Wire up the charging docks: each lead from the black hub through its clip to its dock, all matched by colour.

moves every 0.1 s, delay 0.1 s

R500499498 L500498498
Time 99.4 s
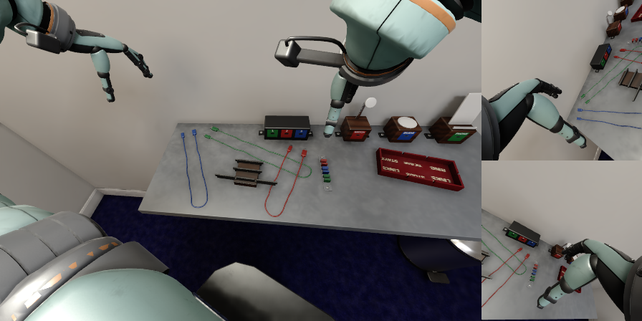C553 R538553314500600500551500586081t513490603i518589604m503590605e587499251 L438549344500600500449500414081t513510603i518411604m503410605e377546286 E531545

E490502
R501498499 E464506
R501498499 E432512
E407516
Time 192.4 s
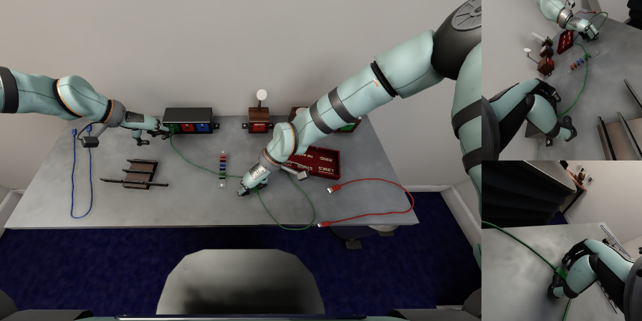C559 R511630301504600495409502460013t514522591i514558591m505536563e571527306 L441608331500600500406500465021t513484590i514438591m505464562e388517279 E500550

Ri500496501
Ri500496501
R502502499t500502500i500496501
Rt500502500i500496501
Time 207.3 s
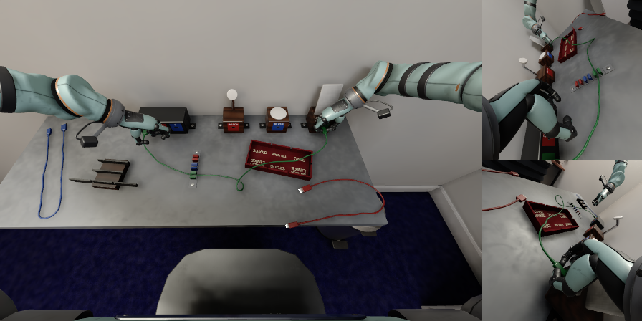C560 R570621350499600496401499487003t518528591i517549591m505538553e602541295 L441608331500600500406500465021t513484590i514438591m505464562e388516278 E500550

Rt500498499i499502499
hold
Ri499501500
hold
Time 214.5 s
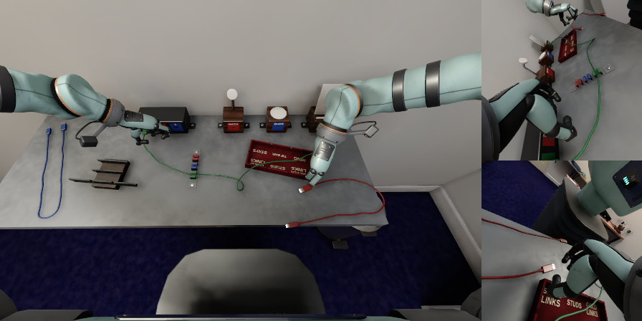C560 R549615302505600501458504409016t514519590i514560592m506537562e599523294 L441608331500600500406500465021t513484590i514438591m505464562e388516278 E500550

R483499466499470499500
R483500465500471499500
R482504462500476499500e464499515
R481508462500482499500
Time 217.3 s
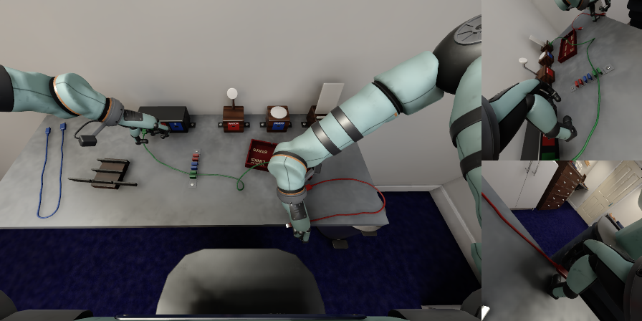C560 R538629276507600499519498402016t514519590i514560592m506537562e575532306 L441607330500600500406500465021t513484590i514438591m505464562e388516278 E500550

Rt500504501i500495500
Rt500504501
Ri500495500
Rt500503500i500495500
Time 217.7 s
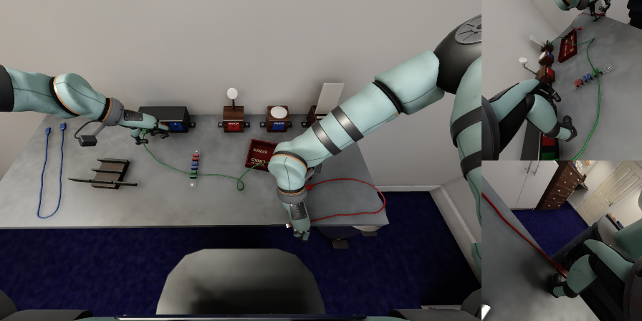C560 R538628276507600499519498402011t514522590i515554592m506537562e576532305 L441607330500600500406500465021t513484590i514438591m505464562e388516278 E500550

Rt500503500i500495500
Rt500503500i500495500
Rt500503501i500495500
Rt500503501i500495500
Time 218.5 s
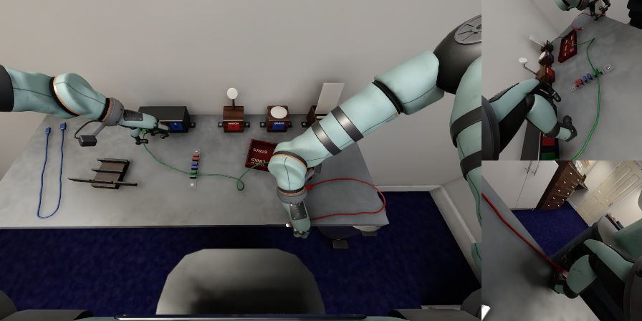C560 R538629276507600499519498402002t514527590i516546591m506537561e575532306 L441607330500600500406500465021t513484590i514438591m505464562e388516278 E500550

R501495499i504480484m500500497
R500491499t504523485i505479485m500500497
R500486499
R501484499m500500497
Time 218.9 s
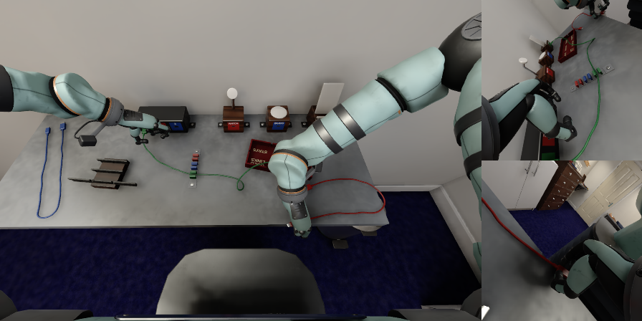C560 R538625276507600499519498402001t514527590i516546591m506537557e576530305 L441607330500600500406500465021t513484590i514438591m505464562e388516278 E500550

R501489498
hold
Rm500500498
hold
hold
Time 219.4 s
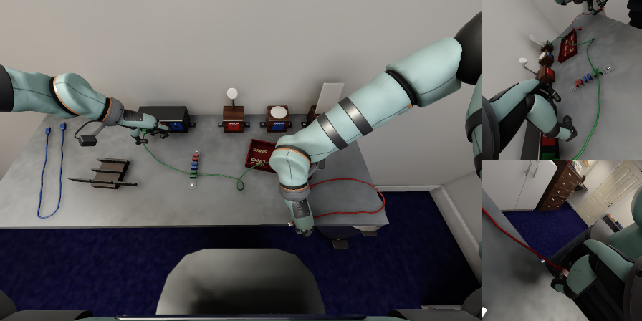C560 R538623275507600499519498402001t514528590i516546591m506537554e577528304 L441607330500600500406500465021t513484590i514438591m505464562e388516278 E500550

R501497500t504523483m500501499
R501486503501504501500
R500474505501508502500
R500465507501511502500
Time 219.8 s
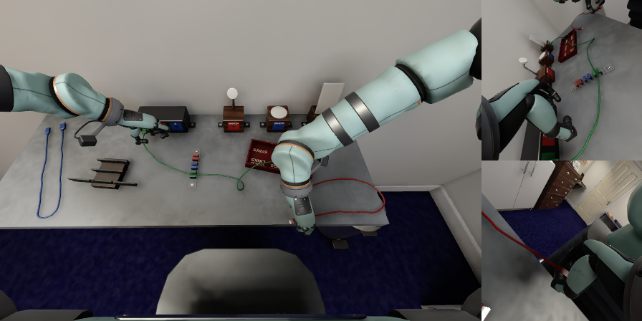C560 R538617277506600500513499401002t514528590i516546591m506538553e581524302 L441607330500600500406500465021t513484590i514438591m505464562e388516278 E500550

R500459510501513502500
R497454510501515502500
R494451510500518501500
R492449510500520500500e517475479
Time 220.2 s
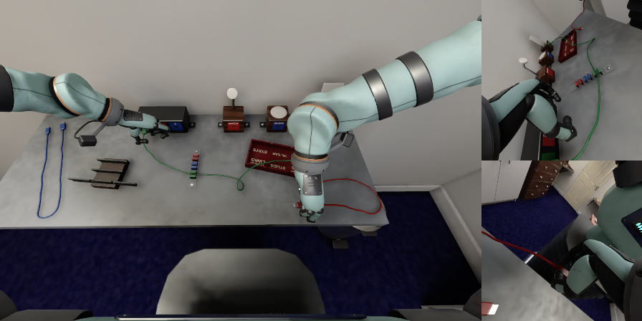C560 R536598282503600500490500400002t514528590i516546591m506538553e592513293 L441607330500600500406500465021t513484590i514438591m505464562e388516278 E500550

R491448510500521500500e514477479
R490446510499521500500e514479479
R489447510499521500500e511482480
R487447511500521500500e507483482
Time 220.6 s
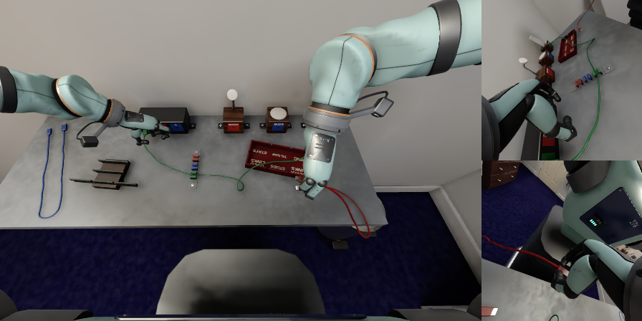C560 R532576287503600499460500408002t514528590i516546591m506538553e598503284 L441608331500600500406500465021t513484590i514438591m505464562e388517279 E500550

R486447511500522500500e505485484
R483447511499522501500e500483486
R479449510499521501500
R475451511500521500500
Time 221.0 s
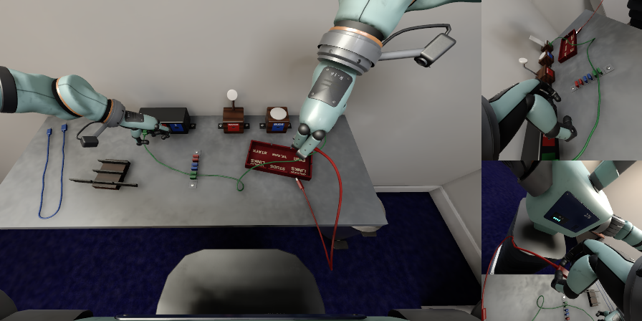C560 R524554292502600498433500426002t514528590i516546591m506538553e598496277 L441608331500600500406500465021t513484590i514438591m505464562e388517279 E500550

R472453511500521500500
R469455511500520500500
R468456511500520501500
R468456511500520501500
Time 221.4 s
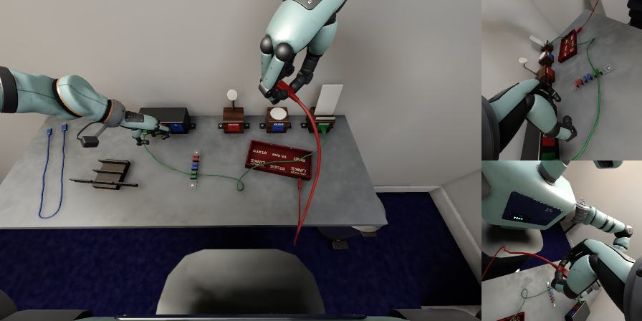C560 R511534297502600497414500450002t514528590i516546591m506538553e591488275 L441608331500600500406500465021t513484590i514438591m505464562e388517279 E500550

R468456510500520500500e472481493
R468456510500520500500t505523482i505480485e470481492
R468457511501519501500e469483493
R469458511501519501500
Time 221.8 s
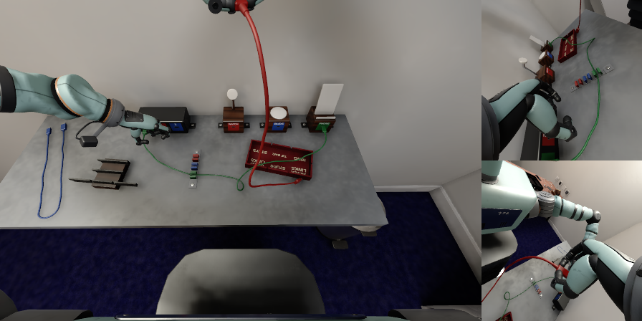C560 R497515302501600497403500477002t515528590i516546591m506538553e579479271 L441608331500600500406500465021t513484590i514438591m505464562e388516278 E500550

R471461509500518501500
R477468507500514501500e475495501
R484477506501510500500t501521486i505478483e482499503
R493488503501506500500i506477481e489499501
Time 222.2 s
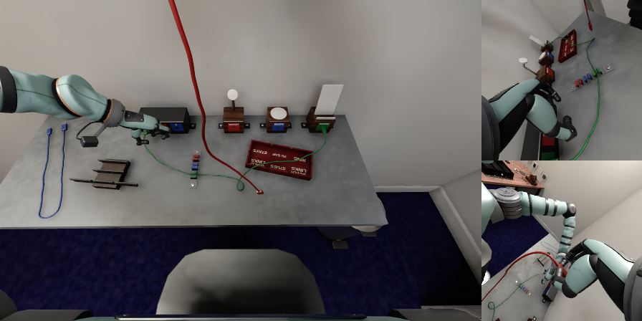C560 R486501306500600496400500498000t518530587i515547593m506538553e568476270 L441608331500600500406500465021t513484590i514438591m505464562e389517279 E500550

R499496500
Rt501519488i506477479
R502498499500500501500
hold
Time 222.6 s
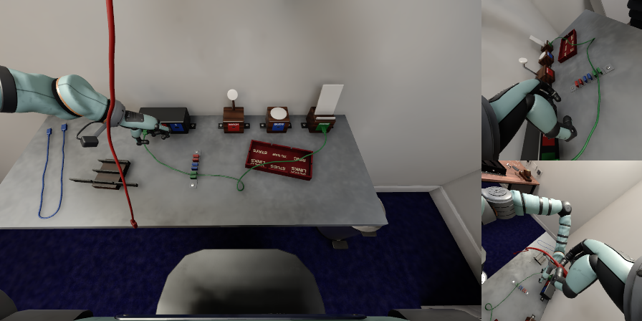C560 R486500307500600497400500500000t517530587i515547593m506538553e567476270 L441608331500600500406500465021t513484590i514438591m505464562e388517279 E500550

hold
hold
R501499498t501519490
hold
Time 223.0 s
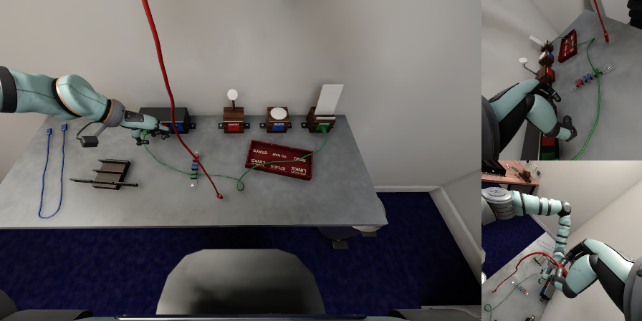C560 R486501307499600497400499500000t517530587i515547593m506538553e567476270 L441608331500600500406500465021t513484590i514438591m505464562e388517279 E500550

hold
hold
hold
hold
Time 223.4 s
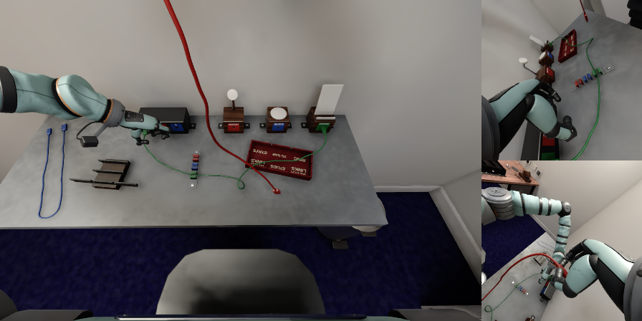C560 R486501307499600497400499500000t516530588i515547593m506538553e567476270 L441608331500600500406500465021t513484590i514438591m505464562e388517279 E500550

Rt501519489i506477478
hold
hold
hold
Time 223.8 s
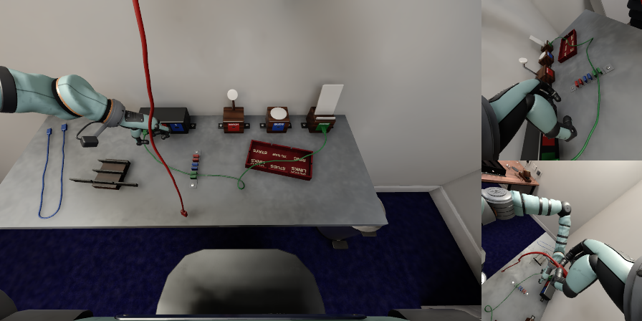C560 R486501307499600497400499500000t516530588i515547593m506538553e567476270 L441608331500600500406500465021t513484590i514438591m505464562e388517279 E500550

hold
hold
hold
hold
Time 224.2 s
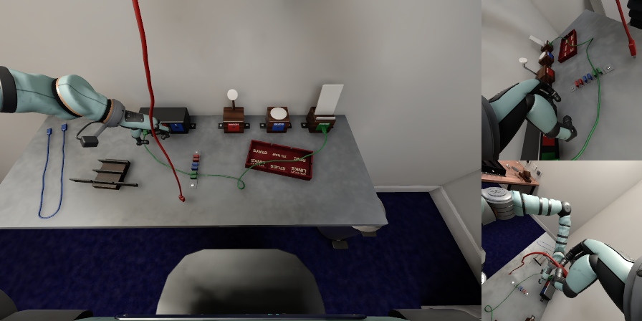C560 R486501307499600497400499500000t516530588i515547593m506538553e567476270 L441608331500600500406500465021t513484590i514438591m505464562e388517279 E500550

Rt500519490i506477477
hold
hold
hold
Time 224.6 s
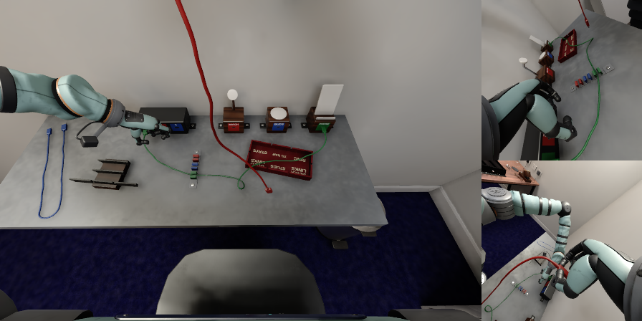C560 R486501307499600497400499500000t513529588i516546592m506538553e567476270 L441608331500600500406500465021t513484590i514438591m505464562e388517279 E500550

hold
hold
Rt507520489i505479481
Rt509521488i505480483
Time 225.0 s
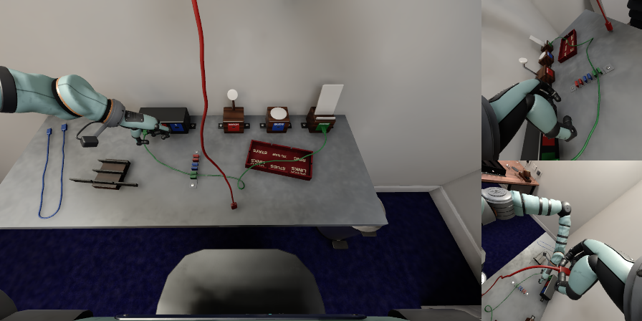C560 R486501307499600497400499500000t508528589i516544590m506538553e567476270 L441608331500600500406500465021t513484590i514438591m505464562e388517279 E500550

hold
hold
hold
Rt510522486
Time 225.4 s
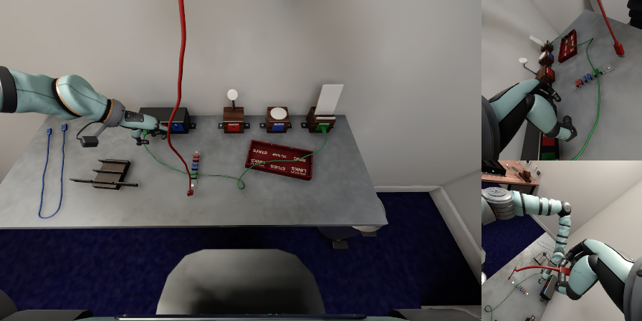C560 R486501307499600497400499500000t508528589i516544590m506538553e567476270 L441608331500600500406500465021t513484590i514438591m505464562e388517279 E500550

hold
hold
hold
hold
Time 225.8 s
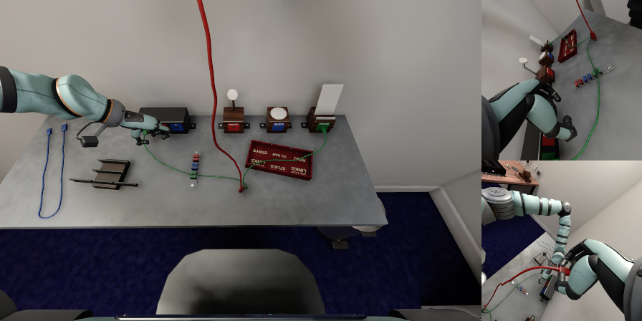C560 R486501307499600497400499500000t509528589i516544590m506538553e567476270 L441608331500600500406500465021t513484590i514438591m505464562e388517279 E500550

hold
hold
hold
Rt511522486i505481484
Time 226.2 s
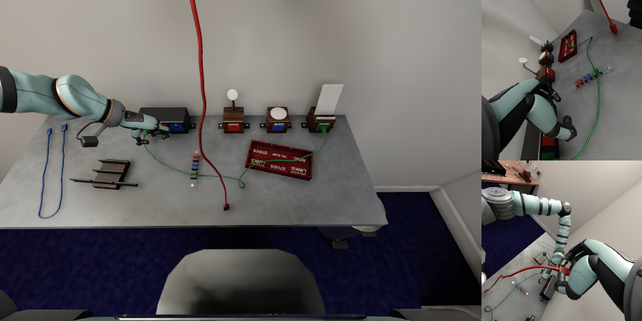C560 R486501307499600497400499500000t509528589i516545590m506538553e567476270 L441608331500600500406500465021t513484590i514438591m505464562e388517279 E500550

hold
hold
hold
hold
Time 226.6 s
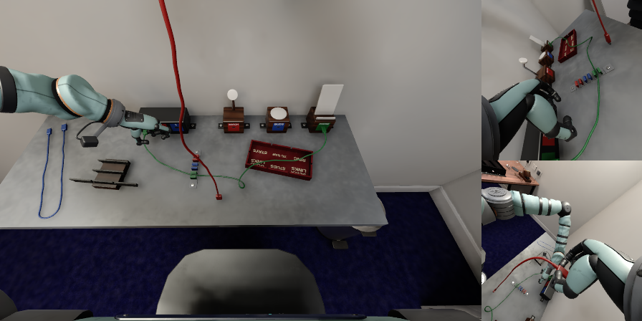C560 R486501307499600497400499500002t517527590i516545591m506538553e567476270 L441608331500600500406500465021t513484590i514438591m505464562e388517279 E500550

hold
hold
hold
hold
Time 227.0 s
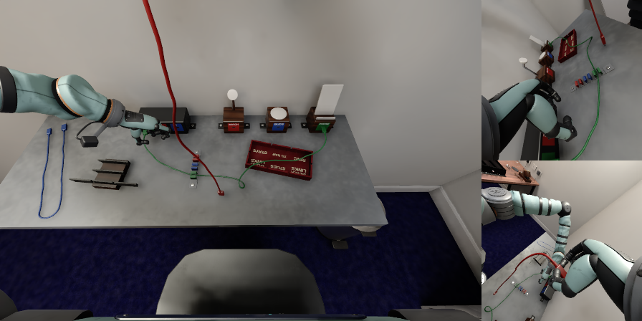C560 R486501307499600497400499500002t519527590i516545590m506538553e567476270 L441608331500600500406500465021t513484590i514438591m505464562e388517279 E500550

hold
hold
hold
Rt500524484i505481485
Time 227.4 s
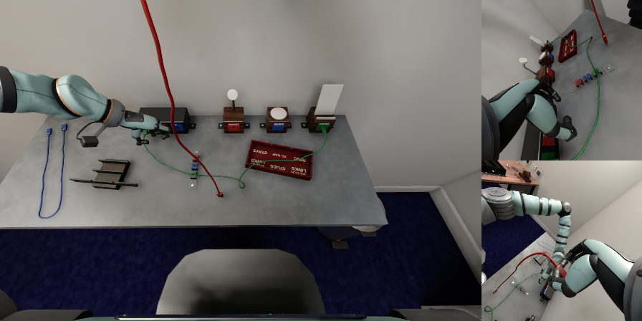C560 R486501307499600497400499500002t519527590i516545590m506538553e567476270 L441608331500600500406500465021t513484590i514438591m505464562e388517279 E500550

hold
hold
hold
hold
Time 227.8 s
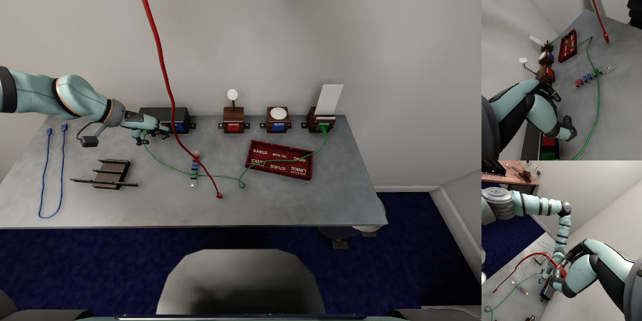C560 R486501307499600497400499500002t518527590i516545591m506538553e567476270 L441608331500600500406500465021t513484590i514438591m505464562e388517279 E500550

hold
hold
hold
hold
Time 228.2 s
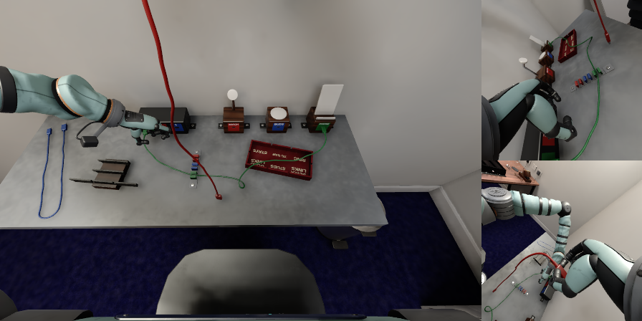C560 R486501307499600497400499500002t518527590i516545591m506538553e567476270 L441608331500600500406500465021t513484590i514438591m505464562e388517279 E500550

hold
hold
hold
hold
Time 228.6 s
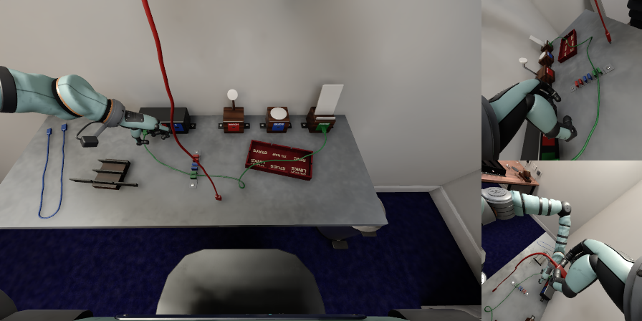C560 R486501307499600497400499500002t518527590i516545591m506538553e567476270 L441608331500600500406500465021t513484590i514438591m505464562e388517279 E500550

hold
hold
hold
hold
hold
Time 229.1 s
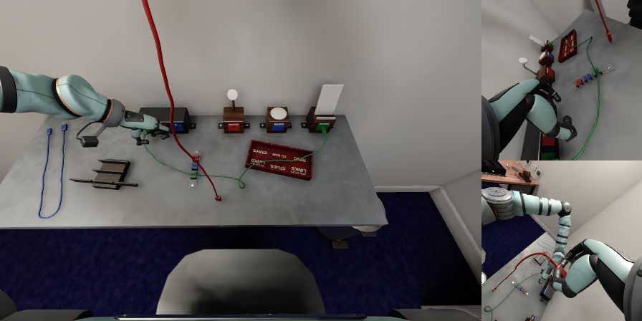C560 R486501307499600497400499500002t518527590i516545591m506538553e567476270 L441608331500600500406500465021t513484590i514438591m505464562e388517279 E500550

Rt500523484i505480484e503509513
R501499499e507518525
Re506523529
Re503524529
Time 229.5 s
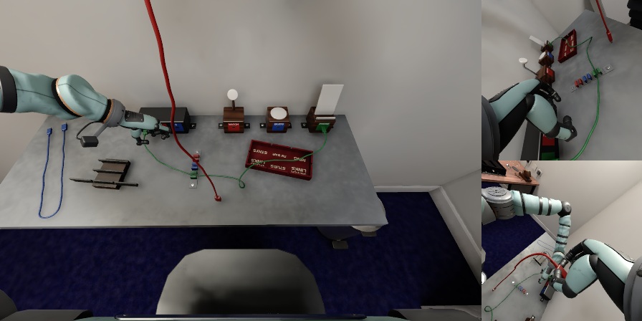C560 R486501307500600497400500500001t517528590i516545592m506538553e569482278 L441608331500600500406500465021t513484590i514438591m505464562e388517279 E500550

R502499498500500500500e500526529
Re497526527
R501499498t501522485i505479482e493527526
Re489528525
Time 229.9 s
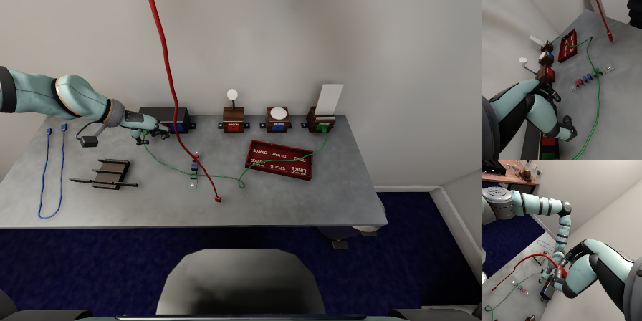C560 R486501307500600497400500500001t516529589i515546592m506538553e569493289 L441608331500600500406500465021t513484590i514438591m505464562e388516278 E500550

Re487527522
Re484528520
Rt502521487i505478480e480527518
Re478525515
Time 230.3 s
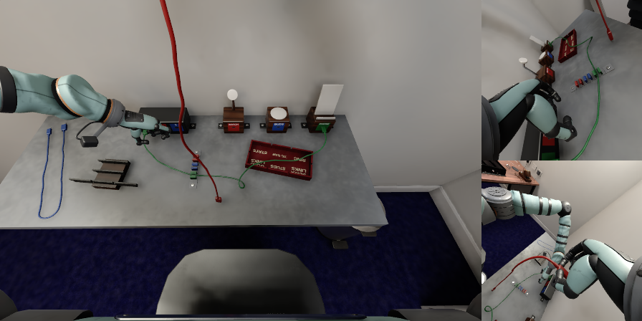C560 R486501307500600497400500500000t514529588i516546593m506538553e562505298 L441608331500600500406500465021t513484590i514438591m505464562e388516278 E500550

Re479521511
R509503498500503500500e494519509
R519509497500506500500e512518508
R530515496501510500500t507520489i505478480e526520508
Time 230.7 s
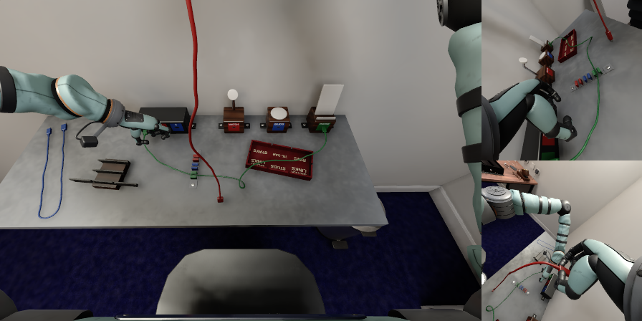C560 R490503306499600496400499505000t510530588i516546593m506538553e561514302 L441608331500600500406500465021t513484590i514438591m505464562e389516278 E500550

R538520495500512500500e534523506
R541522495500513499500e538524503
R541521495500514499500
R540522495499514499500
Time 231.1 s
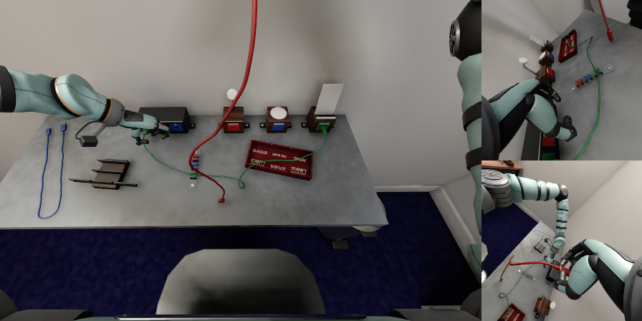C560 R508514305498600498404499527000t510530588i516546593m506538553e576524304 L441608331500600500406500465021t513484590i514438591m505464562e388517278 E500550

R540523495499514499500
R541523495500514499500e536525492
R541523495500514499500
R541522496499514499500
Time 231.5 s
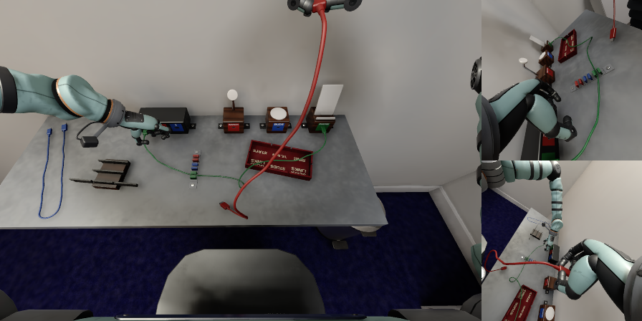C560 R523523303498600498411499545000t510530588i516546593m506538553e593535300 L441608331500600500406500465021t513484590i514438591m505464562e388517278 E500550

R541522495499514499500t509520489
R541522495500514499500
R540522495500514499500
R540523495499513499500
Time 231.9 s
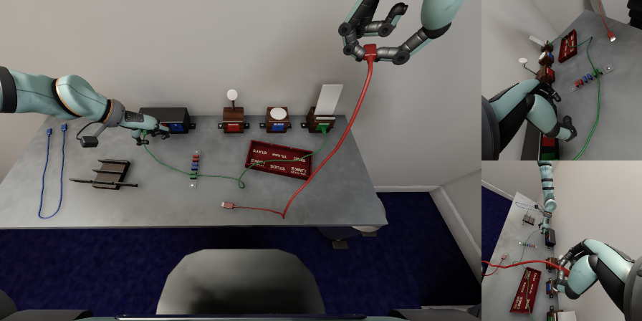C560 R541534301497600498423499563000t513529588i516546593m506538553e609545290 L441608331500600500406500465021t513484590i514438591m505464562e388517279 E500550

R540523496499513499500
R539523496500512500500e529526465
R539524496500512499500e526528463
R539525496499511499500
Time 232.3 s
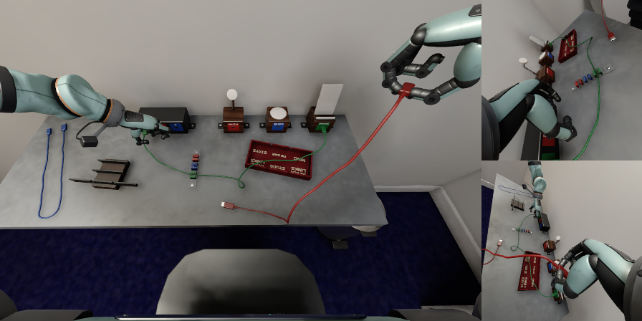C560 R560546300497600499438499578001t515529589i516546593m506538553e622556274 L441608331500600500406500465021t513484590i514438591m505464562e388517278 E500550

R538525496499509499500
R537526496500509499500
R537527496500508499500
R537528497500507499500
